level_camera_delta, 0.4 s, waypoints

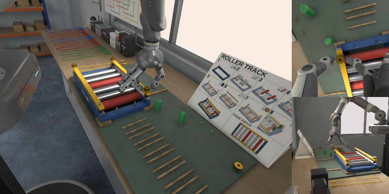R 39 416 671, 0 100 0, -95 0 -30, 32, tips 0 -29 176, 30 124 158, 0 26 178, -30 118 163. Base. Camera 1363, 5 58 81, 100 -8 0

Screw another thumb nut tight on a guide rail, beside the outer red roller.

R501500500500428500499t500501500i500501499m500500500r500506495 B500500500
